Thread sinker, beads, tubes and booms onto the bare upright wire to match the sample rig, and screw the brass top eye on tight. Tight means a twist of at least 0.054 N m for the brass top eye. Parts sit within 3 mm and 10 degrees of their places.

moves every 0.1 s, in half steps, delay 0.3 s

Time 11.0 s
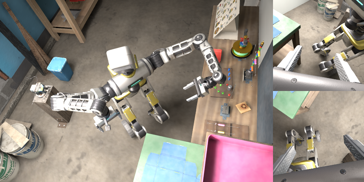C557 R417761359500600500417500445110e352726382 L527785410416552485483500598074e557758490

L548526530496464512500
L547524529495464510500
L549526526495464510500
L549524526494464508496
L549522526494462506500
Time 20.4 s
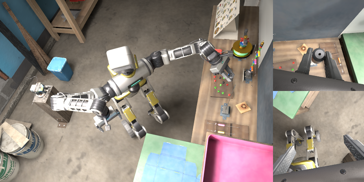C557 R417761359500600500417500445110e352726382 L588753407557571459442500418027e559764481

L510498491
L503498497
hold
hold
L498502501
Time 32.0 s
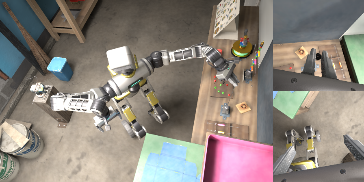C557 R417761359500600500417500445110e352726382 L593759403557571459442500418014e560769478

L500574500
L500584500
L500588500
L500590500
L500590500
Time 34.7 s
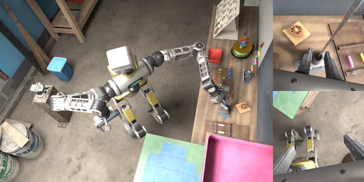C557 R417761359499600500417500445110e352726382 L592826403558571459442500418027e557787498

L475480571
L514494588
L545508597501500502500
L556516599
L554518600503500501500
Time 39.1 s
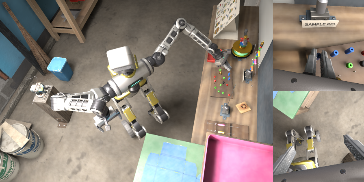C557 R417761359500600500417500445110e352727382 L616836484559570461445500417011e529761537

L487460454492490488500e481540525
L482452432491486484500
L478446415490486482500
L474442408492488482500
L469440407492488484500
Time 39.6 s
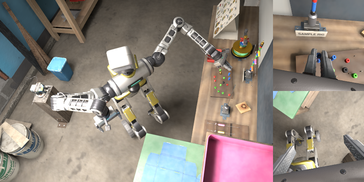C557 R417761359499600500417500445110e352727382 L613825473569562463452500412011e526765540

L465438408492490484500
L464436411493494485500
L462432416494498487500
L461426420494500489500
L460420429497502491500
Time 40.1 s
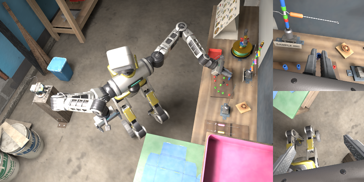C557 R417761359499600500417500445110e352727382 L604809449581548466461500408011e535774535

L458414436498506494500
L458408444500510500500
L461404452501512504500
L467400458504514507500
L475400458506516513500
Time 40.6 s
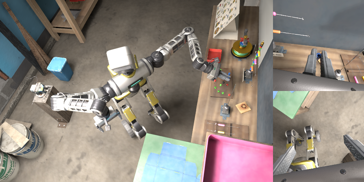C557 R417761359499600500417500445110e352727382 L593786431582542461458500409011e546776523

L482402453511518520500
L493414441514516523500e541464389
L509428425517512526500e533450377
L520450422516508524500
L527478434513504519500
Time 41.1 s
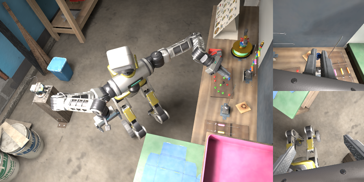C557 R417761359499600500417500445110e352726382 L587761418569556454445500417011e557772502

L527496455508500512500
L520502477504498505500
L510502491
L503500497
hold
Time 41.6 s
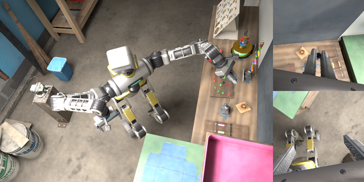C557 R417761359500600500417500445110e352726382 L592754403557571459442500419011e559763480

L500500500500500500500
hold
L500504500
L502508499
L503512501
L501514502
L498520501
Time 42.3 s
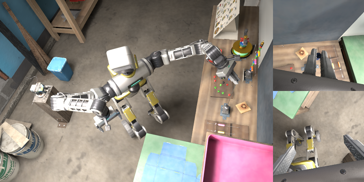C557 R417761359500600500417500445110e352726382 L592755403558571459442500419011e559763480

L500532500
L502546499
L500560500
L500574500
L500582500
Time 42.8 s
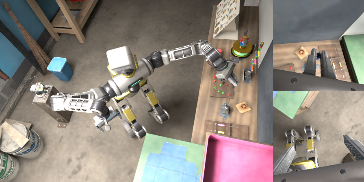C557 R417761359500600500417500445110e352726382 L593761403558571459442500419011e559767483

L500586500
L500586500
L500586500
L500586500
L500588500
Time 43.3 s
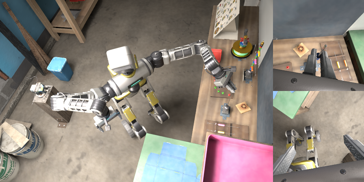C557 R417761359500600500417500445110e352726382 L593782403558571459442500418011e559775491

L501586502
L500584500
L500584500
L500576500
L500560500e499506503
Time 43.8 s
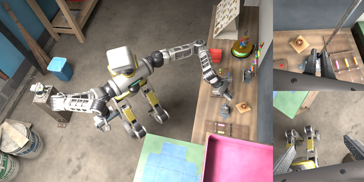C557 R417761359500600500417500445110e352726382 L593805403558571459442500419011e558781496

L500540500
L500522500
hold
L500502500
hold
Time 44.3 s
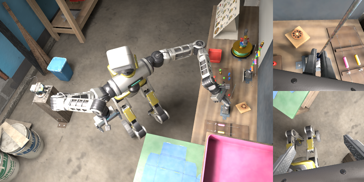C557 R417761359500600500417500445110e352726382 L593821403558571459442500418011e558783497

hold
L500502500500500500513
hold
hold
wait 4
L500498500
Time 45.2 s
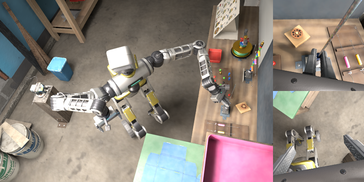C557 R417761359500600500417500445110e352726382 L593821403558571459442500419019e558783497

L491494505
L475488519
L458482533
L450478546
L466484558500500500503
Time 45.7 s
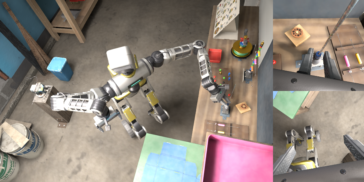C557 R417761359500600500417500445110e352726382 L590820404558571459442500419024e557782499

L505504572
L538522584501500502500
L552528588
L553526590503500501500
L548520594e452480564
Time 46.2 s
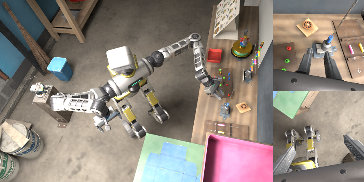C557 R417761359500600500417500445110e352726382 L587819421558571459442500419027e551778516

L549518596500498500500
L552524592498496501500
L549536577500496500500
L537546549
L521542525
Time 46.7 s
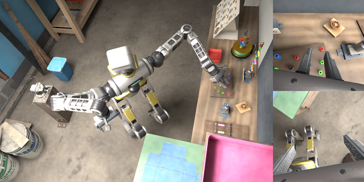C557 R417761359500600500417500445110e352726382 L601826446558571460443500418027e538772531

L508524510
hold
hold
hold
hold
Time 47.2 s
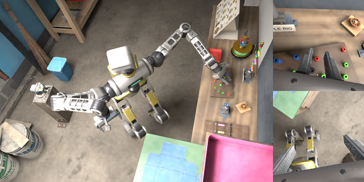C557 R417761359500600500417500445110e352726382 L606833453558571461444500417027e538771532

hold
L499498496
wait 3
L502516499
L501530497500498500500
L501534497
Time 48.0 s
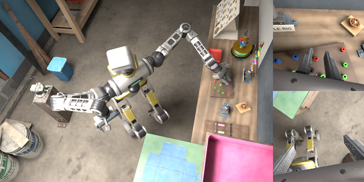C557 R417761359500600500417500445110e352726382 L606833452558571461444500417027e538771532

L500530500
L501520502
L500508500
L500502500
hold
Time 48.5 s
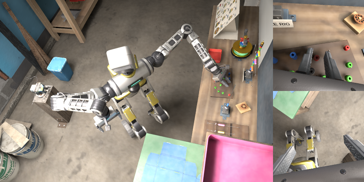C557 R417761359500600500417500445110e352726382 L606840452559571461444500417027e540772530

L500500500500500500496
hold
L500500500500500500496
hold
L500500500500500500496
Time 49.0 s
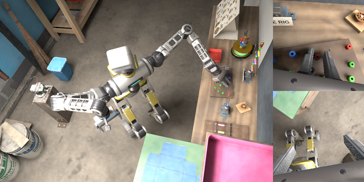C557 R417761359500600500417500445110e352726382 L607841452559571461445500417023e540772530

hold
L500500500500500500496
hold
L500500500500500500497
hold
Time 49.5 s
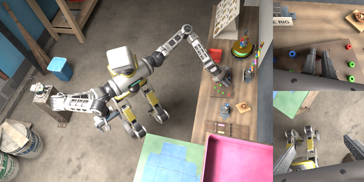C557 R417761359500600500417500445110e352726382 L607841452559571461445500417012e540772530

L500500500500500500497
hold
hold
L500500500500500500497
hold
L499500503
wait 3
L500486500
L501470497
L500450487499496498500
L498434475497490497500
